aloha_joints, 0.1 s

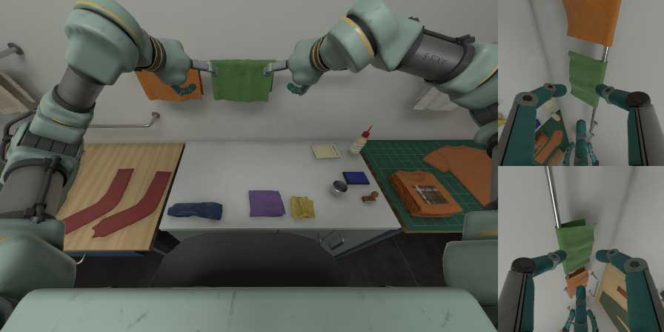R joints 102 40 -80 118 -149 88 79, 597 -107 916, 79 26 -55, -60 48 -64, 65, tips 0 -34 147, 29 17 147, -47 27 147. L joints 77 37 -44 119 90 -113 -57, 594 147 916, 79 -26 -56, 61 49 62, 65, tips 0 34 147, 29 -17 146, -47 -27 147. Torso joints 497. Base. Head 0 52. Camera 102 0 1125, 62 0 -79, 0 -100 0
[1.350, 0.643, -0.775, 2.080, 1.564, -1.980, -0.990, 0.46, 0.000, 0.034, 0.147, 0.029, -0.017, 0.146, -0.047, -0.027, 0.147, 1.775, 0.706, -1.392, 2.066, -2.608, 1.534, 1.372, 0.46, 0.000, -0.034, 0.147, 0.029, 0.017, 0.147, -0.047, 0.027, 0.147, 0.497, 0.000, 0.000, 0.000, -0.002, 0.902]

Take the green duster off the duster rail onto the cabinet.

[1.430, 0.578, -0.797, 1.923, 1.627, -1.998, -1.029, 0.46, 0.000, 0.034, 0.147, 0.030, -0.017, 0.146, -0.047, -0.027, 0.147, 1.760, 0.671, -1.396, 2.022, -2.645, 1.509, 1.378, 0.46, 0.000, -0.034, 0.147, 0.029, 0.017, 0.147, -0.047, 0.027, 0.147, 0.497, 0.000, 0.000, 0.000, -0.003, 0.902]
